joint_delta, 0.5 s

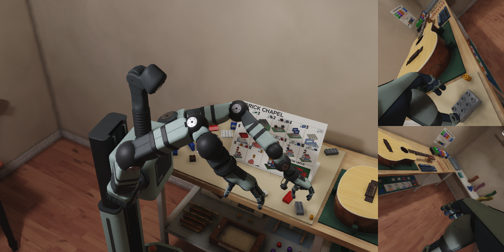R joints 163 21 38 61 73 -48 -62, 514 -272 506, 0 0 -100, 100 8 0, 81, tips 13 -10 103, 18 89 104, 3 90 105, -11 90 102. L joints 112 20 42 73 44 5 -17, 662 226 84, 0 0 -100, -96 -29 -1, 46, tips 13 -10 104, 20 -69 105, 5 -69 105, -9 -34 56. Torso joints 698. Base. Camera 680 -1075 1335, -31 75 -58, 93 36 -2

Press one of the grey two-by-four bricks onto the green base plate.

L497501499502496504500500t500500500i499500500m500500500r500500500 B500500500
